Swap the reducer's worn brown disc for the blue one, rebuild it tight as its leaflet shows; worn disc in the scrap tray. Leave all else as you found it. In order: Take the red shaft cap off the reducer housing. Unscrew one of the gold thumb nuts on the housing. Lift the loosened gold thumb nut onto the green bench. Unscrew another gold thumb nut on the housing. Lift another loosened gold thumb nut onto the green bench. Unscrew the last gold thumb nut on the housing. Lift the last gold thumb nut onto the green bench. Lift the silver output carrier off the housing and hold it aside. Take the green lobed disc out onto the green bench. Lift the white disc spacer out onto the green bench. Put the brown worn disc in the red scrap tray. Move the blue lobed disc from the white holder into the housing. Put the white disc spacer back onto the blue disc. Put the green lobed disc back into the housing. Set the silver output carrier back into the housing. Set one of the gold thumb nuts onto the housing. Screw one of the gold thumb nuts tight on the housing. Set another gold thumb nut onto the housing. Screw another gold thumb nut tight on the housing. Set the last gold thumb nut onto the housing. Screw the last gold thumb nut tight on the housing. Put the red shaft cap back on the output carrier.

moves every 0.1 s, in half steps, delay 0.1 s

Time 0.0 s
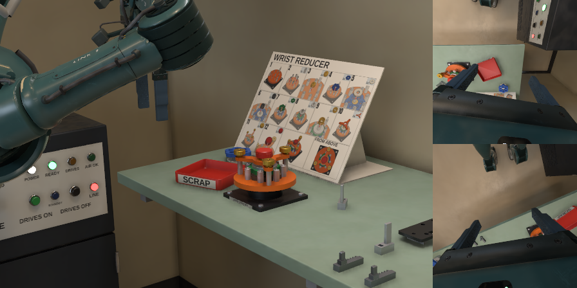C515 R468571572500600499465501594110e485527501 L451563681500600500464500593110e376514676

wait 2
L501500501501502499500
L500500503504504499500
L501500504507508496500
L503498506511512494500
L506498508516514493500
L507496510517518491500
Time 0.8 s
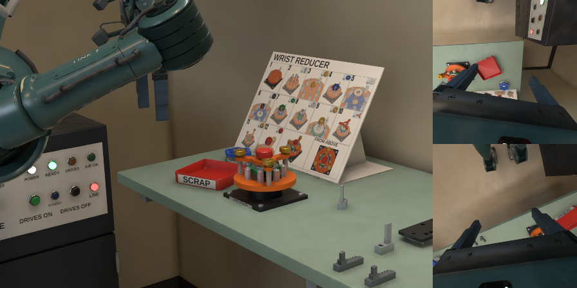C515 R468571572500600499465501594110e485527501 L452563681503600505469496595110e375514676

L507494510520520489500
L511490511524524487500e482510507
L514486511527528487500
L517482508531532486500
L520476506534534483500
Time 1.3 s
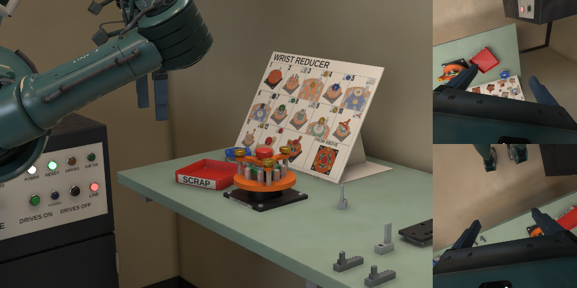C515 R468571572500600499465501594110e485527501 L454561684515596522487480597110e371515677

L524468501538538481500
L525460497542542480500e473516507
L527450490548544477500e472520509
L528440483552546476500
L528432472555550476500
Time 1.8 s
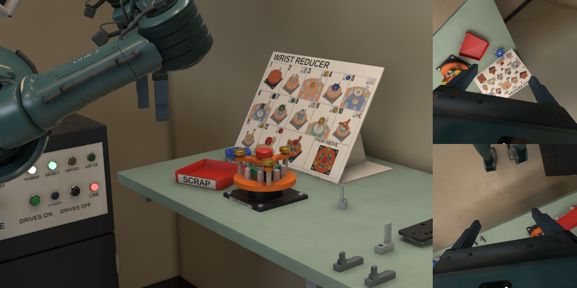C515 R468571572500600499465501594110e485527501 L461551684543579544514446583110e365518678

L527424462559550474500
L522414452563550470500
L515406445566550467500
L508404446569550464500e458540509
L501410462563544464500e455546509
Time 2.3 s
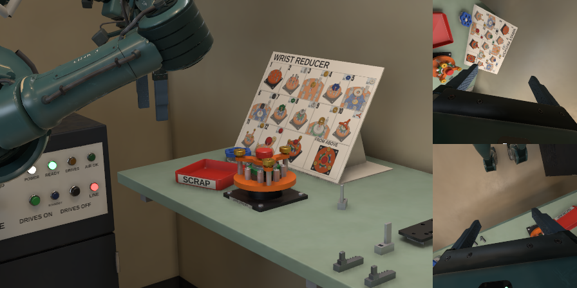C515 R468571572500600499465501594110e485527501 L467530673580535549522408532110e356523679

L497426486551534469500e458548509
L499448513535526476500e468548507
L503468531524520481500e475548509
L505482538518516484500e480548509
L506490537518516484500e486548509
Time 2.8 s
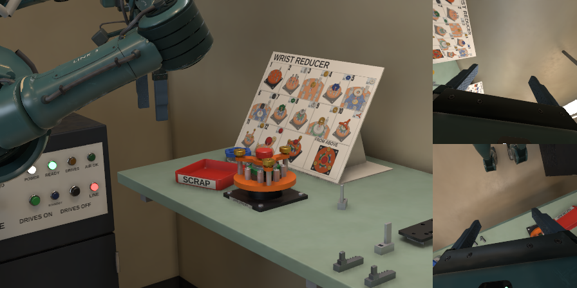C515 R468571572500600499465501594110e485527501 L467513671596496529500401487110e346535681

L507496532518518484500e492548509
L510502527520518486500e496546510
L511510517521520487500e501544510
L513516507523522489500e509546511
L517520497523522489500
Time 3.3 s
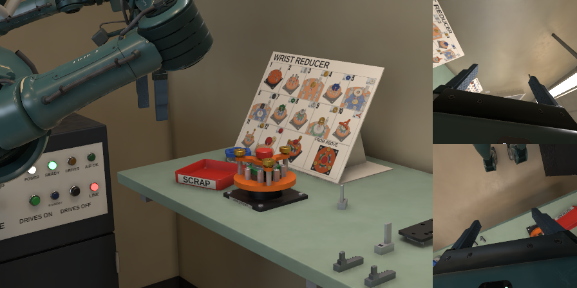C515 R468571572500600499465501594110e485527501 L469513679597480510483406471110e345547683

L520526486525524489500
L521534476528526488500
L521536462531528488500
L519536446534532488500
Re500502500 L516538429541534487500e538524510
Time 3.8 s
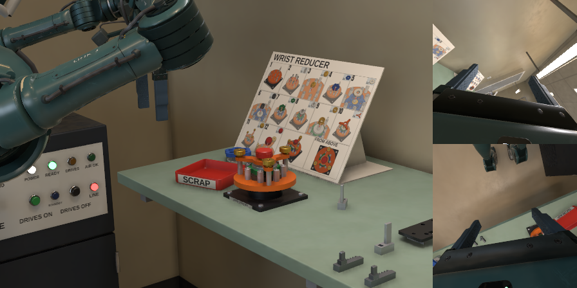C515 R468571572500600499465501594110e485527501 L474520674594471482465418455110e350557686

L511538412547538487500e543514511
Re500500500 L503540394555544484500e547506510
L496550387559546485500e551502511
L486554388562544488500e547494510
L479564395566544490500e547488507
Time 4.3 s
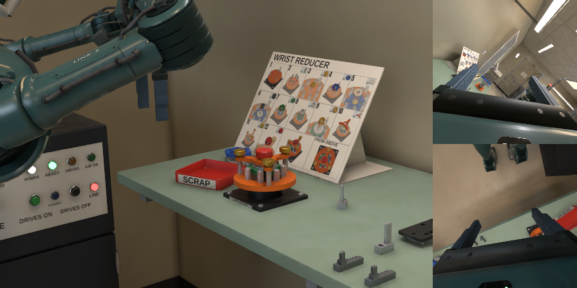C515 R468571572500600499465501594110e485527501 L476530650576478439438447442110e362561689

Re500500500 L475572408568544491500e544480504
L473580425566542495500e544476501
L471582444566540498500e540472500
L471584463568536500500e538468498
L472584483568534502500e534464497
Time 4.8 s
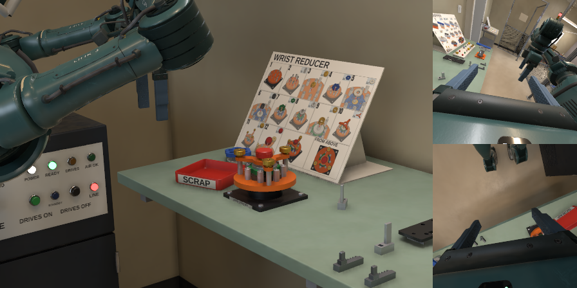C515 R468571572500600499465501594110e485527501 L470549628545520413414486452110e373556690

L475578503565530505500e530462496
L478570520564526507500e525460494
L478562534562522508500e521460493
L479554544559520508500e520460491
L481542551555516509500e515458490
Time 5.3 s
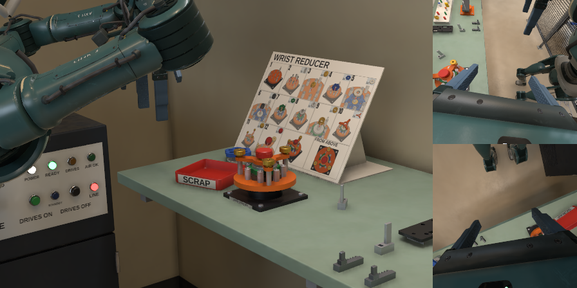C515 R468571572500600499465501594110e485527501 L463569630522569431404504474110e380546689

L482532558552512510500e513462490
L482522561550510510500e510464490
L483514560545508511500e507466490
L486506557541504510500e507470490
L488502552537502508500e504474490
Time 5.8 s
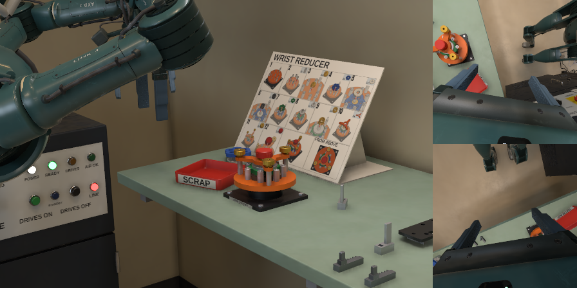C515 R468571572500600499465501594110e485527501 L458577645508594467401504488110e383537686

L488498550531502508500e503476491
L489494543527502507500e503478491
L492492534523500505500e501482493
L492494526518500504500e500486494
L494496520513500504500
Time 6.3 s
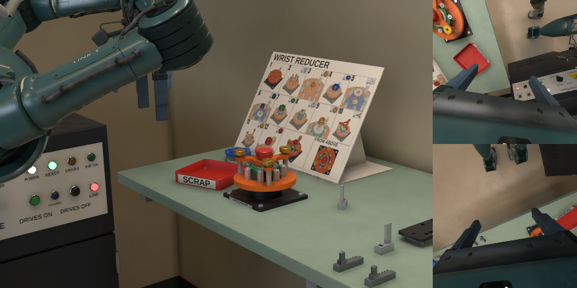C515 R468571572500600499465501594110e485527501 L455576657502600494401501490110e383531684

L496498513507500501500
hold
hold
hold
B502501500
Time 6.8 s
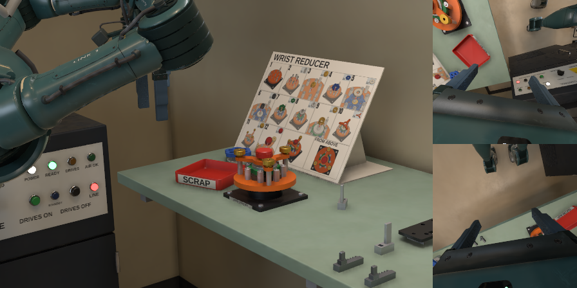C515 R468571572500600499465501594110e485527501 L454575660500600500401500490110e383530684

B510504500
B523509500
B537514501
B549518501
L503502503 B556521501
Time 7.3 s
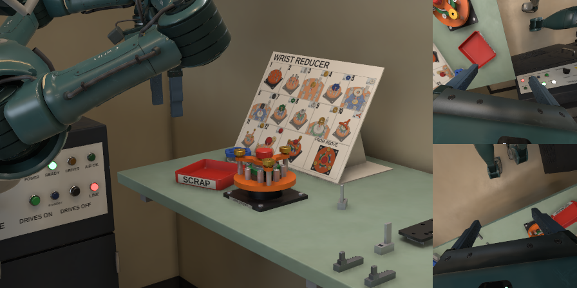C515 R476571580500600500465501594110e491527507 L463575667501600500401501490110e390530690

B559522500
B557522501
B553520501
B544516501
B533512500
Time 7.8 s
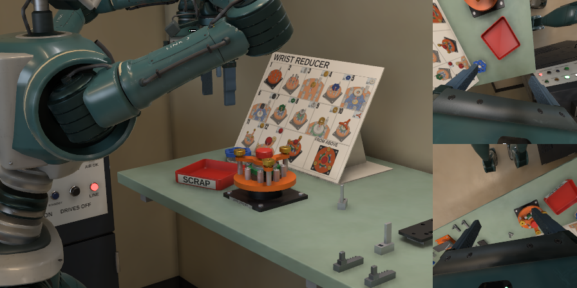C515 R500571601500600499465501594110e515527528 L486576689500600500401500489110e413530711

B519507500
hold
hold
hold
hold
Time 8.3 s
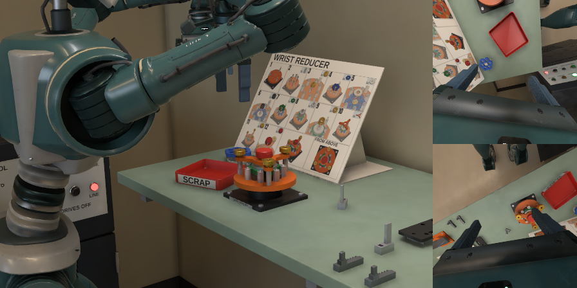C515 R505571606500600499465501593110e523527534 L491575693500600500401500489110e420530717

hold
L500500500
hold
hold
hold
R509514517500516500460 L501510510
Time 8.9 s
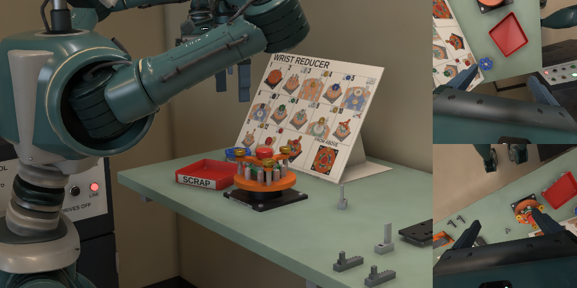C515 R505571606500600499465501593110e523527534 L491575693500600500401500489110e420530717

R518528535503536500460 L504522518
R528544556501558501460 L509538531
R537554568500572500460 L510544538
R540562573500580500461 L507536533
R540564576501582499500e496510569 L506526523501500501500
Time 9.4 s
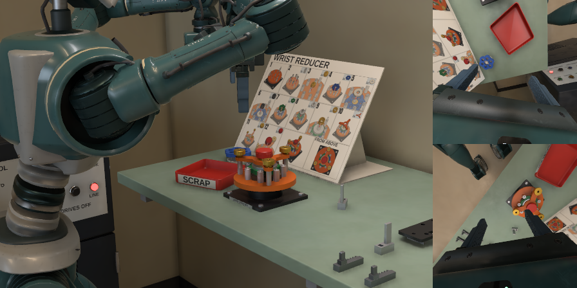C515 R512581618500600500509500600078e523529543 L493583700500600500401500489110e420533718

R541562578501582499500 L504512510
R540562576501580499500
R536564566501576499500 L500500500
R530560555501568499500
R517550534501544499500
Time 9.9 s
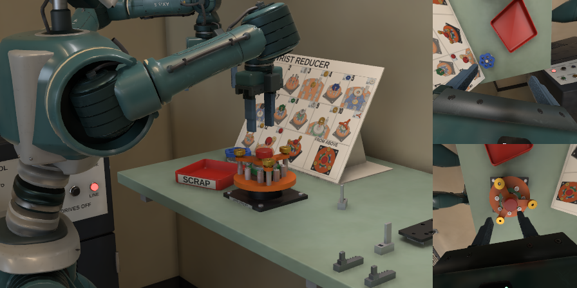C515 R521597637500600499572501570052e522534561 L494585702500600500401500490110e420534719

R506538514501520499500
R503520503
hold
R500500500
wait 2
R499502499
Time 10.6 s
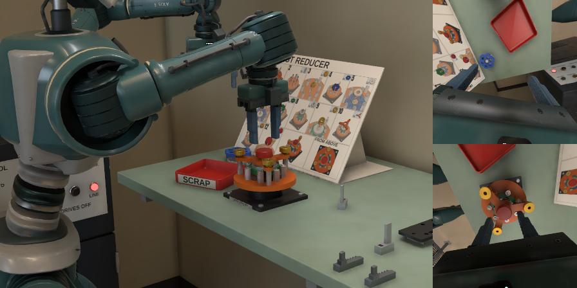C515 R523604640500600500581500558052e522538566 L494585702500600500401500489110e420534719

R496506499
R497520500
R499532501
R500538500
R500534500
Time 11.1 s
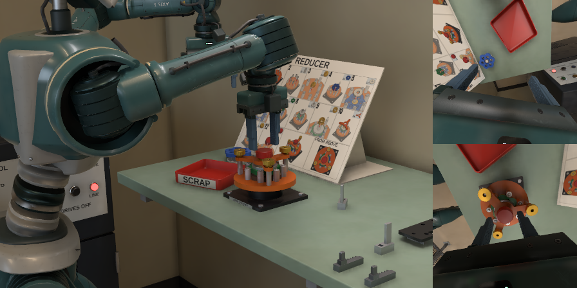C515 R522608640500600500581500558052e522540566 L494585702500600500401500489110e420534719

R500522500
hold
hold
R499498499500500500479
hold
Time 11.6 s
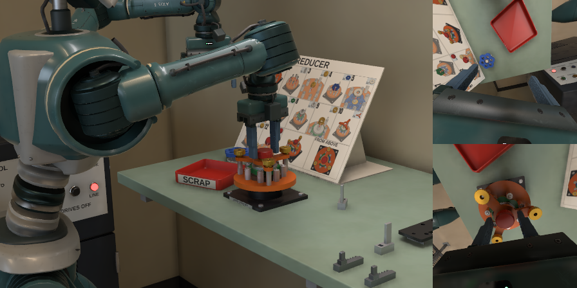C515 R522612640500600500581500558052e522542567 L494585702500600500401500489110e420534719

R500500500
hold
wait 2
R500492500
R500484500500500500490
R500476500
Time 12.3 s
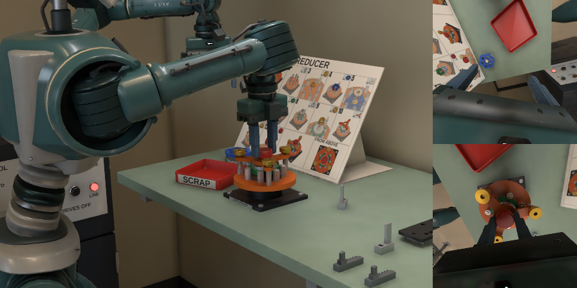C515 R522611640500600500581500559037e522542567 L494585702500600500401500489110e420534719

R503474497500504500500
R513472479500520500500
R527476456500540500500
R545484429501558501500e514476432 L500500500
R555494411501570501500e514478418
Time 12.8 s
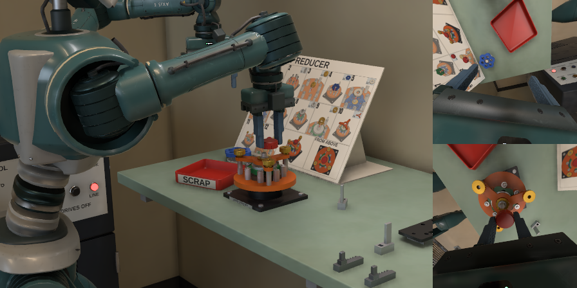C515 R526605634500600500591500542037e523538562 L494585702500600500401500489110e420534719

R561498402501576501500
R559504404499576501500
R553526412499576501500
R545556426500576500500
R530586453500576500500
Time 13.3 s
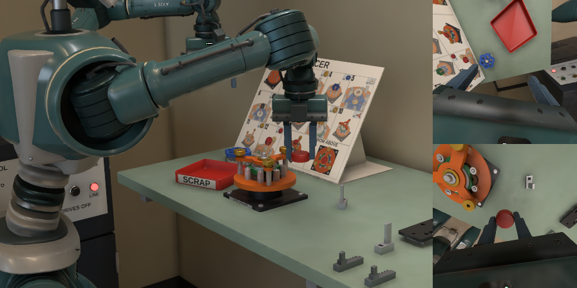C515 R541608610500600500597500475037e526536540 L493585702500600500401500489110e420534719

R513602479500576500500
R503604494500572500500e509536520
R500594500500562500500
R500568500500538500500
R500544500501516499500
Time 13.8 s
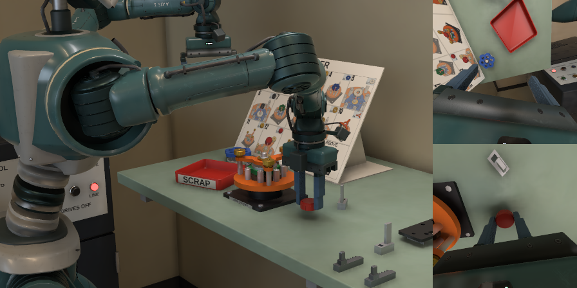C515 R543633606499600500564500423037e528545540 L493585702500600500401500489110e420535719

R500520500
hold
hold
R500502500499500501511
hold
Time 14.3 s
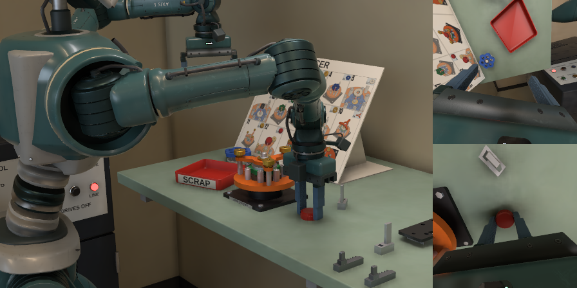C515 R543636606500600500561500421038e529548541 L494585702500600500401500489110e420535719

hold
hold
R500496500
R500478500500504500500
R500452500500512500500
R500422500501532499500
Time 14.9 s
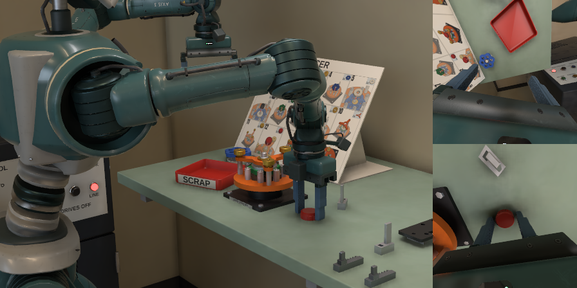C515 R543635606500600500561500420048e529547541 L494585702500600500401500489110e420535719

R497402503501552499500
R490394513500562500500
R479400527500564503489e480436514
R459424550501564501500e480444540
R442450569500564500500
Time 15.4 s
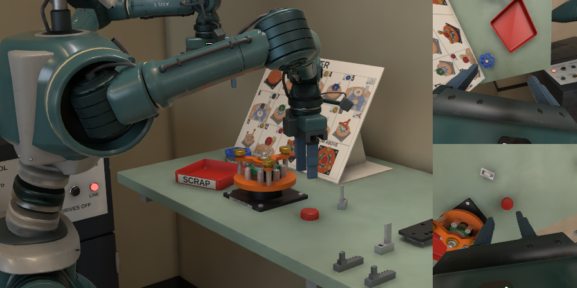C515 R541611609500600500521500402044e525533539 L494585702500600500401500489110e420534719

R431476581500564500500
R428492586501564501500
R427500585501564501500
R427500585501564501500
R428502586501564501500
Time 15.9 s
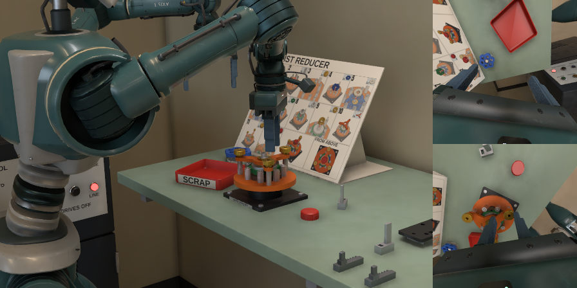C515 R524605628500600500464500407037e519526558 L494585702500600500401500489110e420534719

R432508582501562501500
R448516561503550500500
R468520538503534500500
R486514517
R497506506500504500500
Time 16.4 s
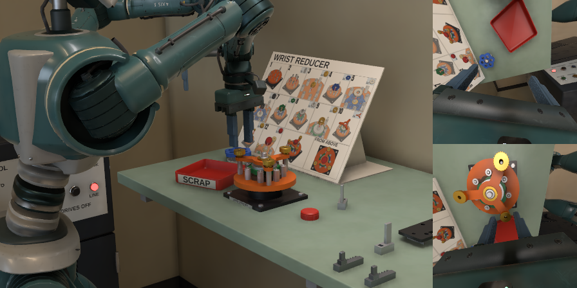C515 R509607646500600500425500433037e511525576 L493585702500600500401500489110e420534719

R500502500
R500500500500500500500
hold
hold
R500510497500508500500
R500520497500516500500
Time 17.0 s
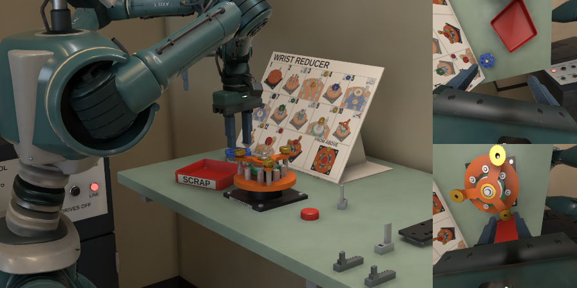C515 R508608647500600500424500435037e511526577 L494585702500600500401500489110e420534719

R499524499500518500500
R500522500500516500482
R500514500500510500500
hold
R500500500500502500500
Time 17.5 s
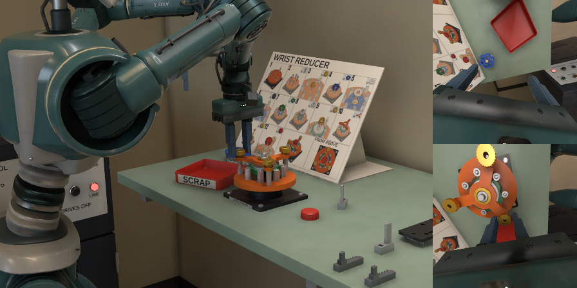C515 R508613646500600500416500445026e511527578 L494585702500600500401500489110e420534719

R500500500500494500500
R500500500500452500500
R500500500500404500490
R500500500499380499500
R500500500499378499500
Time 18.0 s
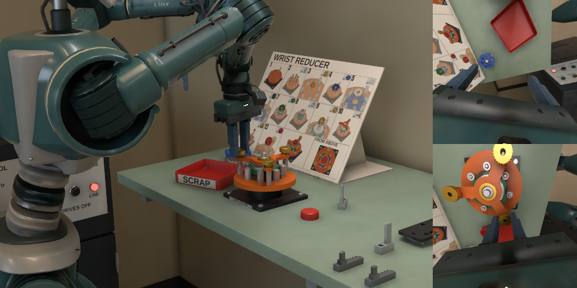C515 R508613646500600500439500421025e513529577 L494585702500600500401500489110e420534719

R499500499499376499500
R499500499499376499500
R499500499499376499500
R499500499499376499500e508518497
R499500499497376497500
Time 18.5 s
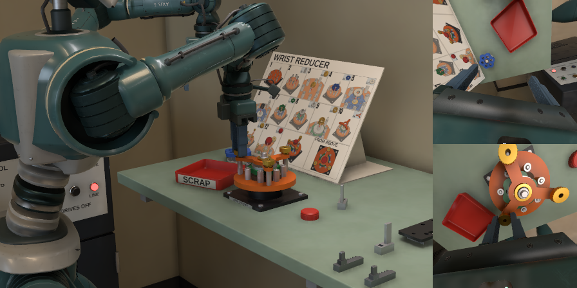C515 R509613647500600501544501410025e517536575 L494585702500600500401500489110e420534719

R499500499497376497500
R499500499497376497500
R499502499497378497500
R499502499497378497500
R499502499499376499500
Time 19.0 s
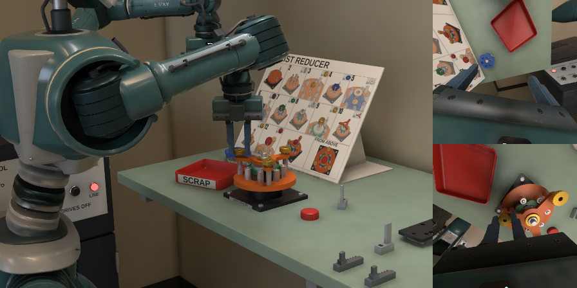C515 R509613647500600501600500499025e519541574 L494585702500600500401500489110e420534719

R499502499499376499500
R499502499499376499500
R499502499499376499500e501508501
R499502499499376499500
R499502499499376499500
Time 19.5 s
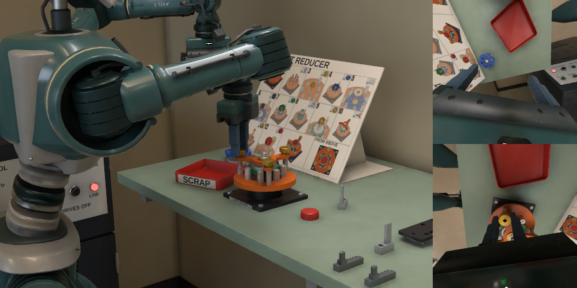C515 R509613647499600500545500589025e520545573 L494585702500600500401500489110e420534719

R497502500499376499500
R497502500499376499500
R497502500499376499500
R497502500499376499500
R497502500499384499500
